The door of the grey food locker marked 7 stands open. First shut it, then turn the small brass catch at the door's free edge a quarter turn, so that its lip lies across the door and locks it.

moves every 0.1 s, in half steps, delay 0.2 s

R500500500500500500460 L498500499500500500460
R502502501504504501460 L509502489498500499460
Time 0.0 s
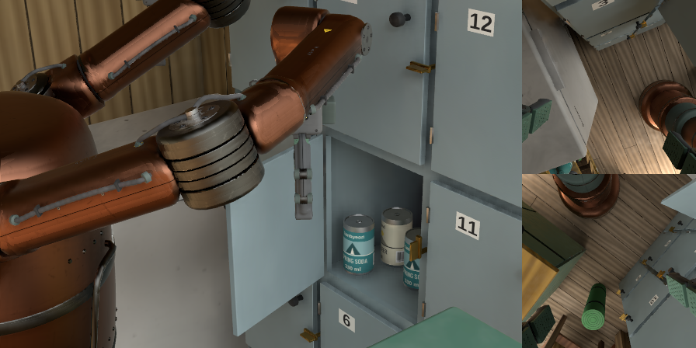C523 R508644562500600500502500600138e478592482 L438628719500600500497500400138e473577638

R505504504510508504460 L525506474497500497460
R511510509519514506460 L549516450494502492460
R517518514526522509460 L570530428491504489460
R524526524533526510460 L583544416491504486460e510496421
R528532529536530513460 L589556413489504485460e504488416
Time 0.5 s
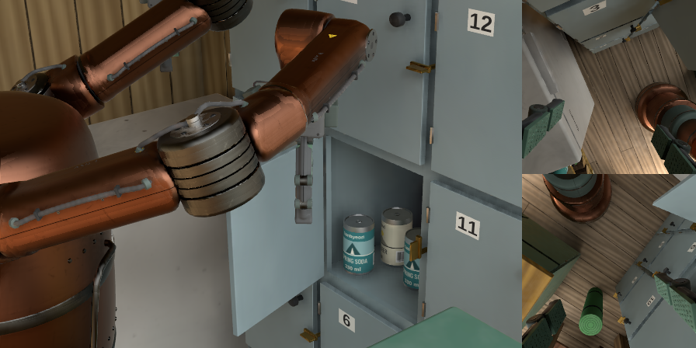C523 R509646564497600509509491599108e479595479 L444631712503600497496497400106e475578632

R532536533536530513460 L587562414488502484460e504494419
R532536533536530513460 L585568415486504485460e511514430
R532538536536530513460 L585572417486504485460e515528434
R532538536536530513461 L586574419488504484460
R531538535536530513500 L586574419488504484460
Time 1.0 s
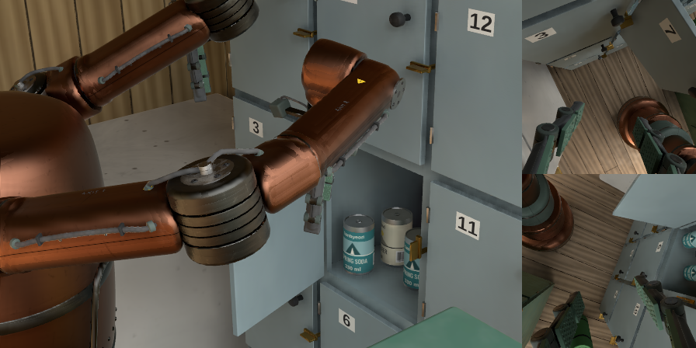C523 R515653571493593535532469589062e481608472 L463644694513598488493489401060e477579615

R529538533536530513500 L585574417488504484460
R529540533536530513500 L586572419488504484460
R529540533536532513500 L588572420488502484467
R531542532536532513500 L584566425489502485500
R528540532536532513500 L579560431491502487500
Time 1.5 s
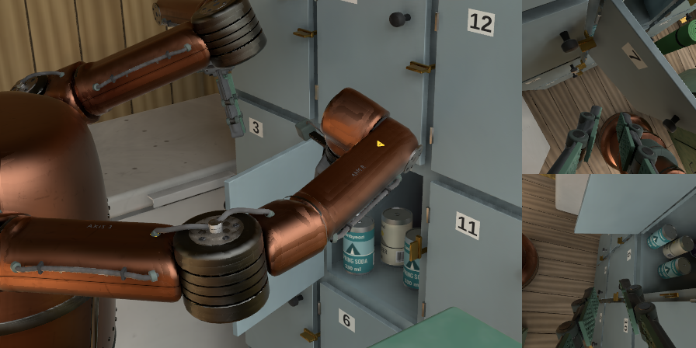C523 R522662578494580559554453569032e480623466 L482660677523595479489482402015e480588602

R528540532534530513500 L569546438492502488500e498522456
R525540532534530513500 L561534445495502488500e495518456
R527542534534532513500 L561520447499502486500
R527542534535532515500 L567508447504500483500
R526544531534532516500 L584502446511500475500
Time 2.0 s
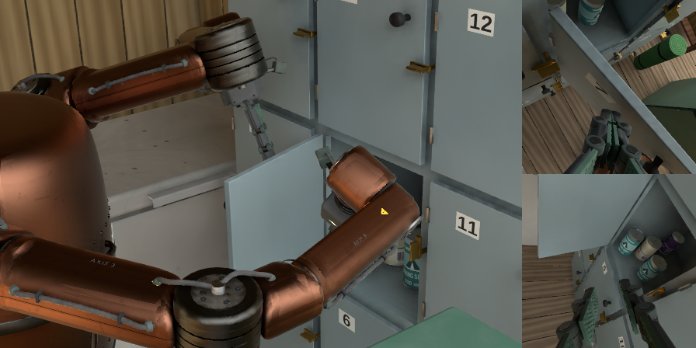C523 R528670585503563578572445542033e478640462 L496670664531592474486478404000e480595592

R528542529534532516500 L601500450516500466500
R526542531532534515500 L612500465520502462500e485556426
R525542532532534515500 L616500482524502460500
R525544532532534515500 L606500499527500465500
R525546532532534515500 L594502510526496473500
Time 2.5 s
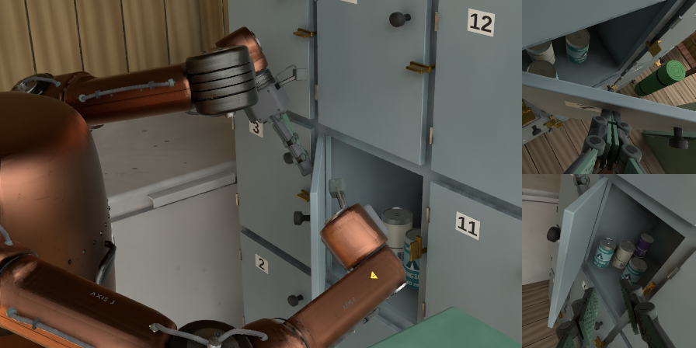C523 R534679592517544588585448510032e473657463 L517670655550585484481493402000e477603577

R526544531531536513500 L573500516524496481500
R525542532531536513500 L555500519519496490500
R525542532531536513500 L535498517512496495500
R525544532531536513500
R528542532529536512500
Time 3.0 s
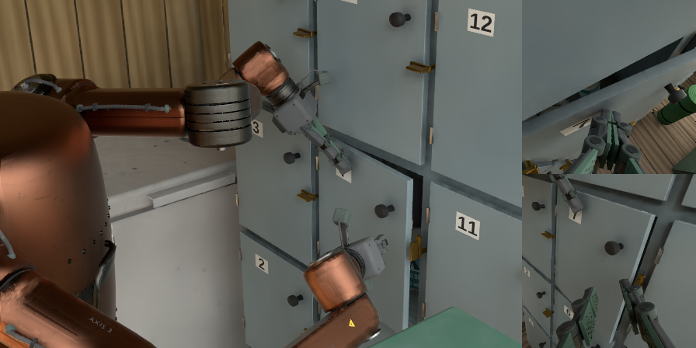C523 R540689599536526590588459477032e467674468 L533671657561579498483511402000e475611571

R529540533529538512500
R529538533529538512500
R531536535529538512500 L500500500
R534532534528538511500
R538530536528538511500
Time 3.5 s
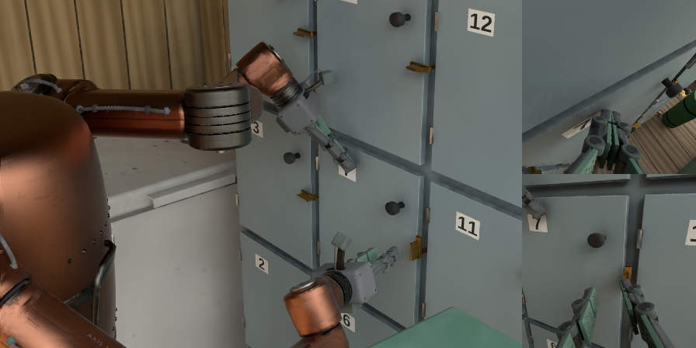C523 R546697606557512581581476447033e460689480 L534671658561579499484511402000e475612571

R541526535528540511500
R544526535528540511500e463536613
R541518533525536508500
R539512528519528506500
R531506522513518503500
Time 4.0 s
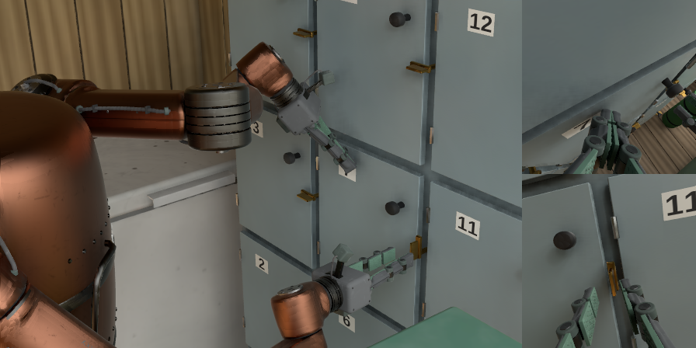C523 R554703613577502564564495423032e451699502 L534671658562579499484511402000e475612571

R522502517
hold
R506500505
R502500501
hold
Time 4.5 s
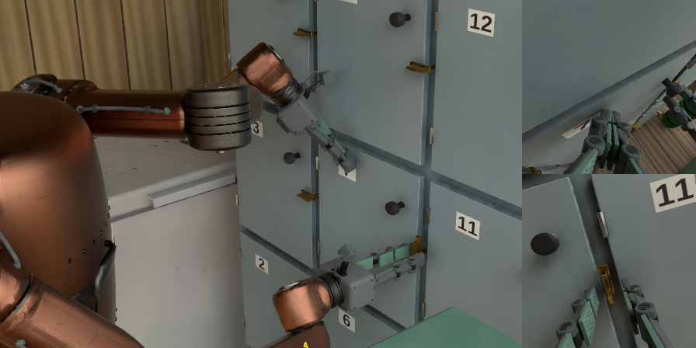C523 R559703617582499558558500418032e453696509 L534671658562579499484511402000e475612571

hold
R500500500500500500468
R502502501
hold
R502500501497500497500
R500500500481500486500
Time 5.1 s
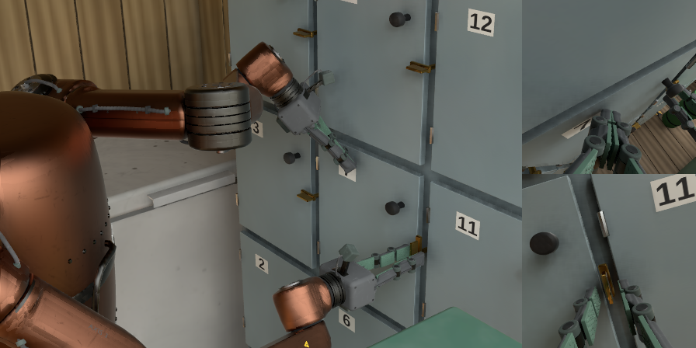C523 R559704617582500558558500418021e454695509 L534671658561579499484511402000e475612571

R500500500460500473500
R500500500430500453500
R500500500406500434500
R500500500391500421500
R500500500385500419500
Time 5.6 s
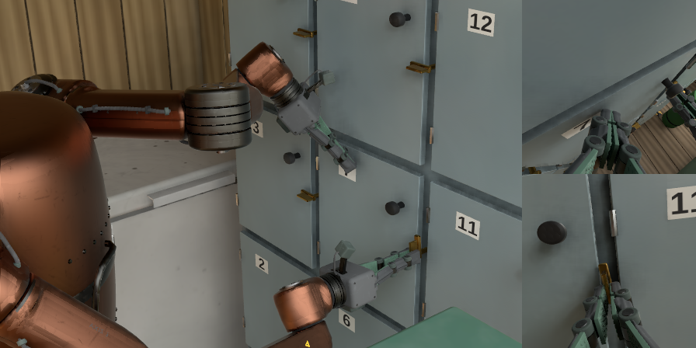C523 R560704617582500558555470422005e454695509 L534671658561579499484511402000e475612571

R500500500384500418500
R499500502387500420500
R499500502404500433500
R499500502430500450500
R499500502458500472500
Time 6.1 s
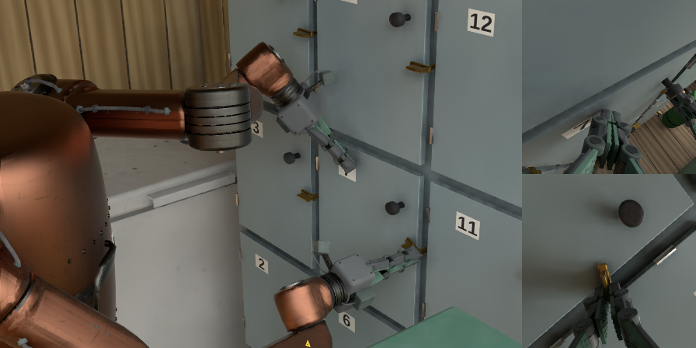C523 R560704617582500558515404478005e454695509 L534671658561579499484511402000e475612571

hold
hold
hold
hold
R498500499497500497540 L494496498501500498540
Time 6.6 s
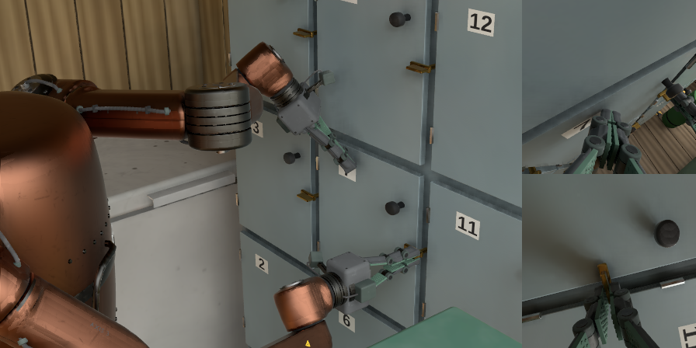C523 R560704617582500558500400501005e454695509 L534671658561579499484511402000e475612571

R497500497497500497540 L488490492501500498540
R494500492497500497540 L475480483500500500540
R491498479498500499540 L466470476500500500540
R483500459 L457466470500500500540
R473500440 L455464466500500500533
R466500426 L455464466
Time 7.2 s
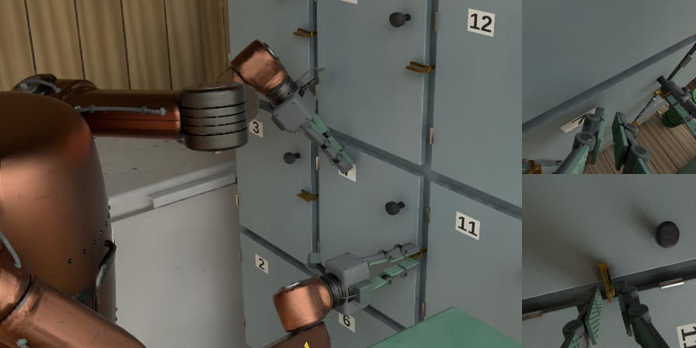C523 R559704615582500558499400502031e452697506 L530667655562579500484512402021e472610567

R463498423 L457464468
R470496434e474522432 L461472474e477476475
R477498453e489508443 L472478481
R487498475
hold
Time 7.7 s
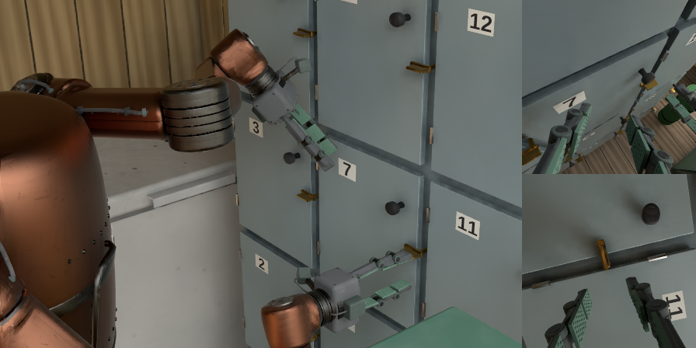C523 R552704601581500558499400502050e445704492 L521660649562578500484512402050e467606560

hold
hold
hold
hold
hold
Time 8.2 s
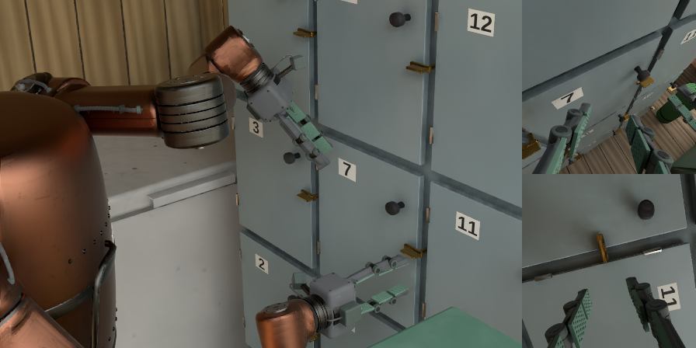C523 R551704599582500558498400502050e445704491 L520659648562579500484512402050e466605559

hold
hold
hold
hold
hold
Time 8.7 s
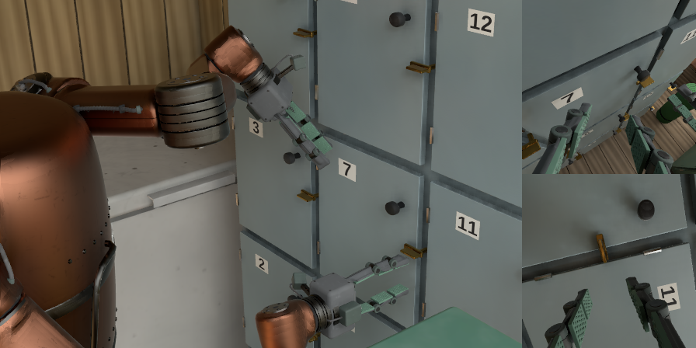C523 R551704599582500558498400502050e445704491 L520659648562579500484512402050e466605560

hold
hold
hold
hold
hold
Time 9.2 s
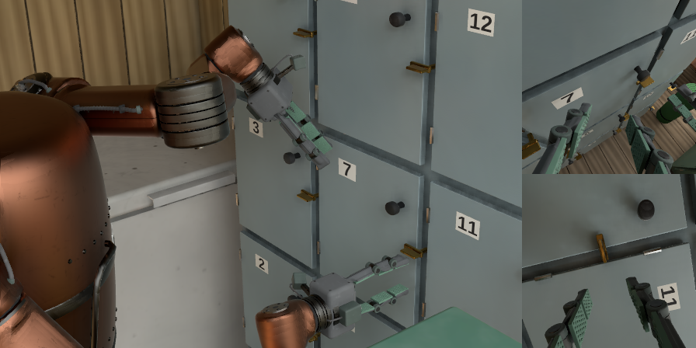C523 R551704599582500558498400502050e445704491 L520659648562579500484512402050e466605560

done
